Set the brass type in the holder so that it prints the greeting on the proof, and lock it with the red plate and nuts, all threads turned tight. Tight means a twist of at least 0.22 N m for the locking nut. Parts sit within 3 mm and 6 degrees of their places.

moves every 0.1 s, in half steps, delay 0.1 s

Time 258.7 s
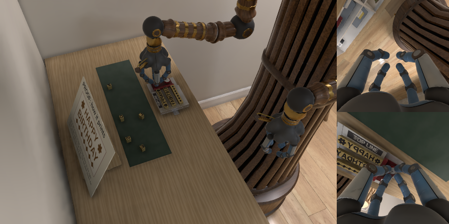C552 R487746491500600500475500597018t500481679i519500679m500519679r481500679e581700528 L605753407500600500458500591034t500527679i527500679m500473678r473500679e702668444

R500500500500406500500
R500500500500406500500
R501498501500406500500
R503498500500404500500
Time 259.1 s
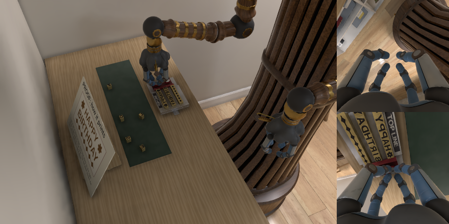C552 R487746491500600500412500548018t500481679i518500679m500519679r481500679e581700529 L606753407500600500458500591034t500527679i527500679m500473678r473500679e702668444

R501500501500406500500
R500500500500406500500
R500500500500406500500
R500498500500406500500e493500510
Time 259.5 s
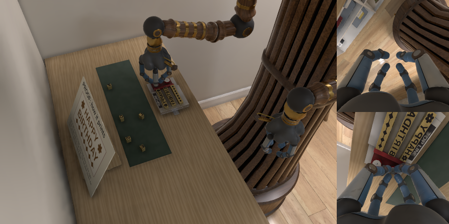C552 R487746491500600500403500478018t500481679i518500679m500519679r481500679e581700530 L606753407500600500458500591034t500527679i527500679m500473678r473500679e702668444

R501498501500404500500
R501500501500404500500
R501500501500406500500
R501500499500406500500
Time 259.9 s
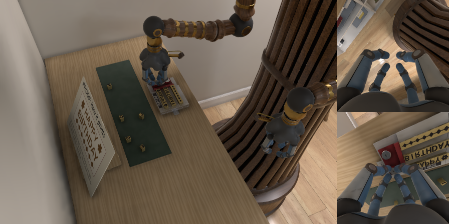C552 R487746492500600500435500424018t500481679i518500679m500519679r481500679e580700532 L605753407500600500458500591034t500527679i527500679m500473678r473500679e702668444

R500498500500406500500
R501498501500406500500
R501500501500406500500
R500500500500406500500
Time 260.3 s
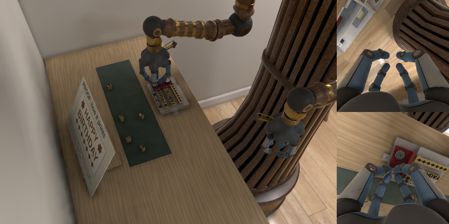C552 R487746491500600500502500400018t500481679i518500679m500519679r481500679e579700532 L605753407500600500458500591034t500527679i527500679m500473678r473500679e702668444

R500498500500406500500
R503498500501404501500
R501500501501406501500
R501500501500406500500
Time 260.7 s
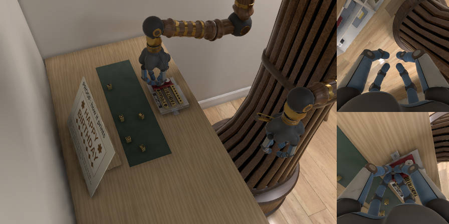C552 R487746491500600500568500427018t500481679i518500679m500519679r481500679e579700533 L605753407500600500458500591034t500527679i527500679m500473678r473500679e702668444

R500500500500406500500
R500500500500406500500
R501498501500408500500
R501498501499438501500
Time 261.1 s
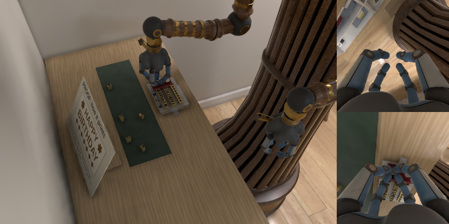C552 R487746491500600501600500499018t500481679i518500679m500519679r481500679e578700534 L605753407500600500458500591034t500527679i527500679m500473678r473500679e702668444

R503500500499476501500
hold
hold
R500502500t500502500i499500500m500498500r502500500
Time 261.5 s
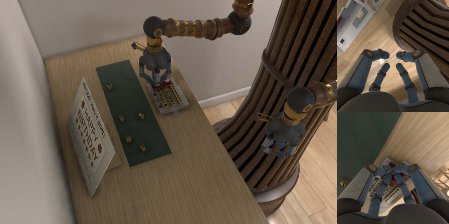C552 R487746491500600500598500518018t500481679i518500679m500519679r481500679e579700535 L606753407500600500458500591034t500527679i527500679m500473678r473500679e702668444

R500506500t500505500i495500500m500495500r505500500
R501506501t500505500r505500500
R501508501500506500500t500505500i495500500m500497500r500500499
R500508503501540499500t500505497i493500495m500492495r508500495
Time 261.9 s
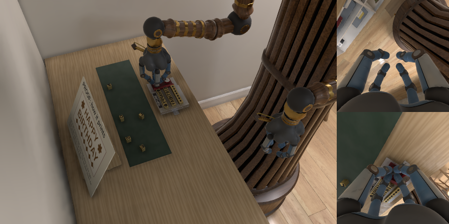C552 R487746491500600500598500518012t500485679i516500679m500517679r484500680e579700535 L606753407500600500458500591034t500527679i527500679m500473678r473500679e702668444

R500508503501576499500i493500495r509500495
R501508501500594500500t500504497i492501495m499491495r510500496
R500508503500596500500t500504498i491501496m499490496r511499496
R500508503500596500500t500505498i489501495m498489495r512499495
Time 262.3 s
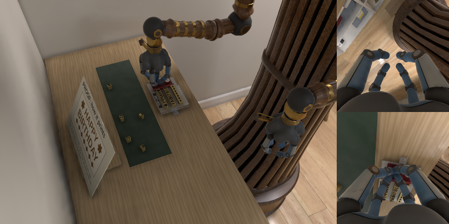C552 R487746491500600500596500471006t500488677i514499678m502515678r485501678e579700534 L606753407500600500458500591034t500527679i527500679m500473678r473500679e702668444

R500508503501598499500t500506497i488501494m498488494r513499494
R500510503501598499500i487501493m498487493r514499493
R500510503500596500500t500507496i486502492m498486492r515500492
R500510503500596500500t500508495i485501491m498485491r516499491
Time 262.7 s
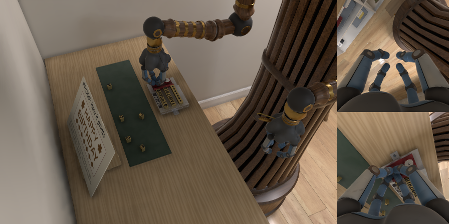C552 R487746491500600500552500415006t500489678i514499678m502514679r486501679e579700533 L606753407500600500458500591034t500527679i527500679m500473678r473500679e702668444

R500510503501596499500t500509495i483502491m498484491r517499491
R500510503501596499500i482502490m498483490r518499490
R500510503501596499500t500510494i481502489m498482489r519499489
R500510503500596500500t500511493i480502488m498480488r520499488
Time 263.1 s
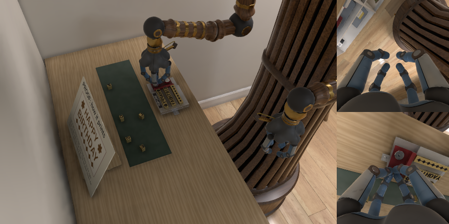C552 R487746491500600500474500403006t500489678i514498679m502514679r486501679e580700531 L606753407500600500458500591034t500527679i527500679m500473678r473500679e702668444

R500510503500598500500t500512493i479502487m498479487r521499487
R500510503500598500500t500513492i478502486m498478486r522499486
R500510503500596497500i477502485m498477485r523499485
R500510503499596499500t500514491i476502484m498476484r524499484
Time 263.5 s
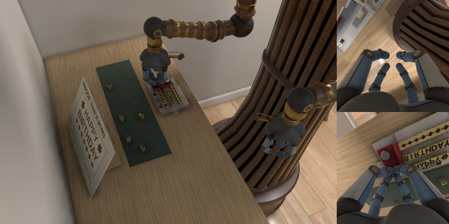C552 R487746491499600500421500438005t500489678i514498679m502514679r486501679e580700531 L606753407500600500458500591034t500527679i527500679m500473678r473500679e702668444

R500510503500596500500t500515490i475502483m498475483r525499483
R500510503500596500500t500516490i474502483m498474483r526500483
R500510503500596500500i473502482m498473482r528500482
R500510503501596499500t500517489i472502481m498472481r529500481
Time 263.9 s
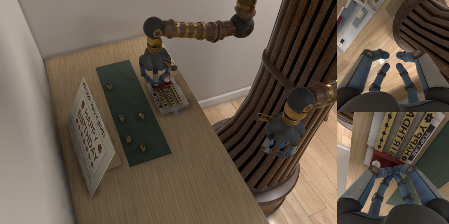C552 R487746491500600500401500515005t500489678i514498679m502514679r486500679e581700530 L606753407500600500458500591034t500527679i527500679m500473678r473500679e702668444

R500510503501598499500t500518488i471502480m498471480r530500480
R500510503500598500500i470502479m498470479r530500479
R500510503500596500500t500519487i469502478m498469478r531500478
R500510503500596500500t500520486i468502477m498468477r532500477
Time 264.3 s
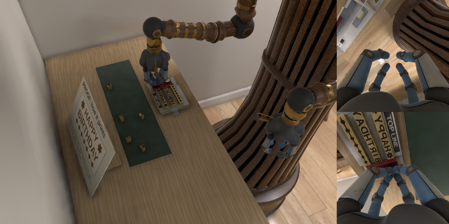C552 R487746491500600500436500577005t500488678i514498679m502514679r486500679e581700529 L606753407500600500458500591034t500527679i527500679m500473678r473500679e702668444

R500510503500596500500t500521486i467502476m498467476r533500476
R500510503500596500500t500522485i466502475m498467475r534500475
R500510503500596500500i465502474m498466474r535500474
R500510503501596501500t500523484i464502473m498465473r536500473
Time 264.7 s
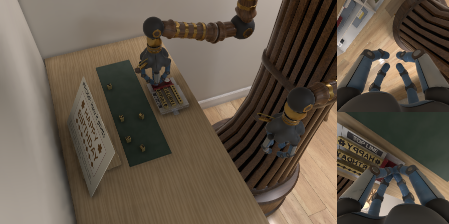C552 R487746491500600500503500600005t500489678i514498679m502514679r486500679e581700528 L606753407500600500458500591034t500527679i527500679m500473678r473500679e702668444

R500510503501598501500t500524483i463502472m498464472r537500471
R500510503500598500500i462502471m498463471r538500471
R500508503500594500500t500525482i461502470m498462470r539500470
R500508503500564500500i461502469m498461469r539500469
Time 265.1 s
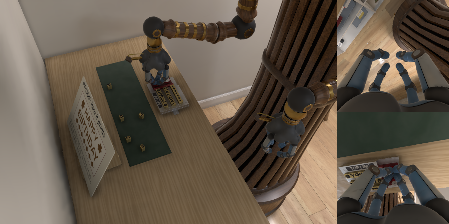C552 R487746491500600500569500573005t500489678i514498679m502514679r486500679e582700527 L606753407500600500458500591034t500527679i527500679m500473678r473500679e702668444

hold
hold
R500508503501502501500
hold
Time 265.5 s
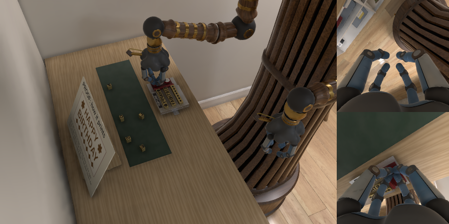C552 R487746491500600500581500558005t500489678i514498679m502514679r486500679e582700527 L606753407500600500458500591034t500527679i527500679m500473678r473500679e702668444

hold
R500502503m498462469
R500496503500494500500t500520486i467502476m498468476r533500476
R500496503500460500500t500507495i485502490m498485490r515500490
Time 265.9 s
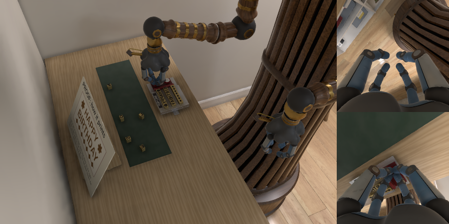C552 R487746491500600500581500559005t500488678i514498679m502513679r486500679e582700527 L605753407500600500458500591034t500527679i527500679m500473678r473500679e702668444

R500496503500424500500t500495500i501502499m498502499r499500499
R501496501501408501500t500492501i505501500m499506500r495501500
R500496500501404501500t500492502i506501501m500507501r495502500
R500498500500404500500t500496502
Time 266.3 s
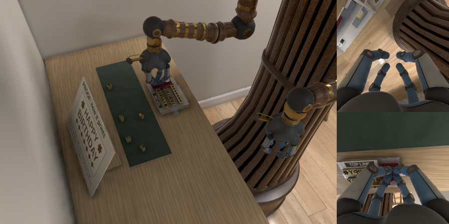C552 R487746491500600500529500596016t500482678i517500678m500517678r483500678e581700527 L606753407500600500458500591034t500527679i527500679m500473678r473500679e702668444

R500500500500406500500i502500501m500502501
R501500501500406500500t500501500r500500501
R501500501500406500500m500499500r501500500
R500498500500404500500r501500500
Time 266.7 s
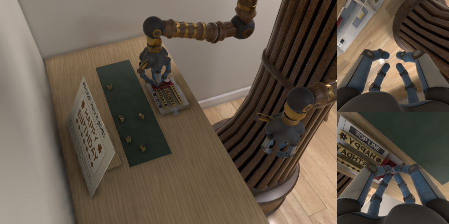C552 R487746492500600500466500594019t500481679i519500679m500520679r481500679e581700528 L605753407500600500458500591034t500527679i527500679m500473678r473500679e702668444

R501498501500404500500
R501500501500406500500
R500500500500406500500
R500500500500406500500
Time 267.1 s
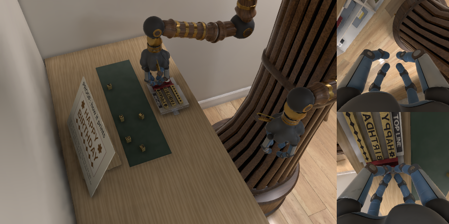C552 R487746492500600500412500548018t500481679i519500679m500519679r481500679e581700529 L606753407500600500458500591034t500527679i527500679m500473678r473500679e702668444

R500500500500406500500
R501500501500406500500
R503498500500406500500
R501498501500406500500
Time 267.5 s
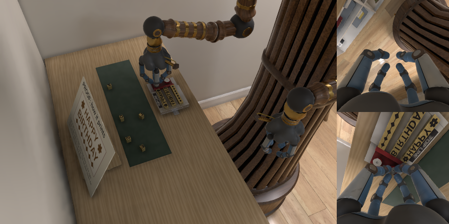C552 R487746491500600500403500478018t500481679i519500679m500519679r481500679e581700530 L605753407500600500458500591034t500527679i527500679m500473678r473500679e702668444

R500500500501404499500
R500500500501404499500e493498510
R500500500500406500500
R501500501500406500500
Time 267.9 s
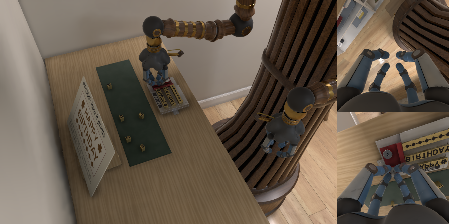C552 R487746491500600500443500418018t500481679i519500679m500519679r481500679e580700531 L606753407500600500458500591034t500527679i527500679m500473678r473500679e702668444

R501498501500406500500
R503498500500406500500
R501500501500406500500
R500500500500406500500
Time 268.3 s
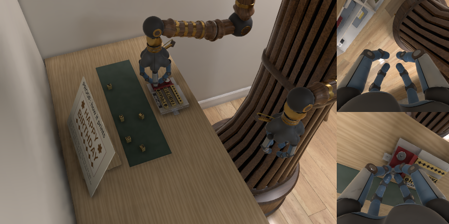C552 R487746491500600500520500402017t500481679i519500679m500519679r481500679e579700532 L606753407500600500458500591034t500527679i527500679m500473678r473500679e702668444

R500498500500406500500
R501498501500406500500
R503500500499404501500
R501500501499404501500
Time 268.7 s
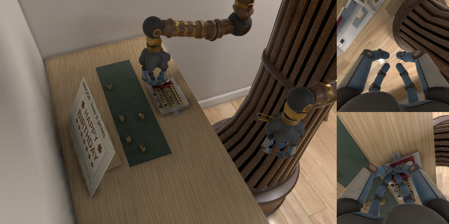C552 R487746491500600500580500440017t500481679i519500679m500519679r481500679e579700533 L605753407500600500458500591034t500527679i527500679m500473678r473500679e702668444

R500498500500406500500
R500498500500406500500
R501500499500408500500
R501500501500438500500
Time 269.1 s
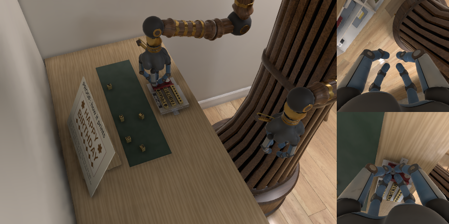C552 R487746491500600500600500508017t500481679i519500679m500519679r481500679e578700534 L605753407500600500458500591034t500527679i527500679m500473678r473500679e702668444

R501500501500476500500
hold
hold
R501502501t500505500i495500500m500496500r505500500
R503506500i494500500m500495500
